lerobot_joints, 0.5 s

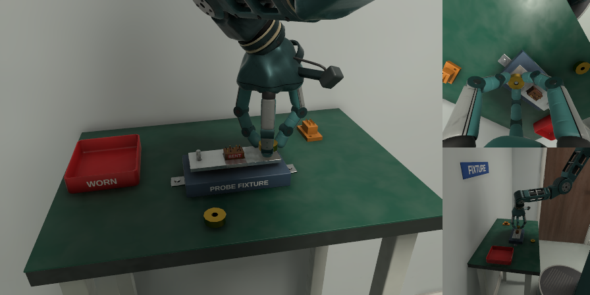R joints -50 19 65 -39 -90 -82, 388 256 56, 0 0 -100, -69 73 0, 23, tips 0 -20 152, 17 10 152, -17 10 152. Torso joints 823. Base. Camera -102 129 326, 81 34 -48, 37 -93 -4
{"j1.pos": -49.7, "j2.pos": 19.2, "j3.pos": 65.4, "j4.pos": -39.5, "j5.pos": -90.0, "j6.pos": -81.8, "grip.pos": 15, "thumb_x.pos": 0.0, "thumb_y.pos": -20.2, "thumb_z.pos": 152.0, "index_x.pos": 17.1, "index_y.pos": 9.9, "index_z.pos": 152.0, "middle_x.pos": -16.7, "middle_y.pos": 9.6, "middle_z.pos": 152.1, "t1.pos": 822.9, "forward.pos": 0.0, "left.pos": 0.0, "turn_left.pos": 0.0}

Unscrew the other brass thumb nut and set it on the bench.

{"j1.pos": -44.6, "j2.pos": 7.0, "j3.pos": 83.3, "j4.pos": -22.1, "j5.pos": -56.5, "j6.pos": -143.9, "grip.pos": 5, "thumb_x.pos": 0.0, "thumb_y.pos": -7.8, "thumb_z.pos": 145.5, "index_x.pos": 1.6, "index_y.pos": 0.8, "index_z.pos": 142.8, "middle_x.pos": -1.6, "middle_y.pos": 1.3, "middle_z.pos": 142.9, "t1.pos": 823.1, "forward.pos": 0.0, "left.pos": 0.0, "turn_left.pos": 0.0}
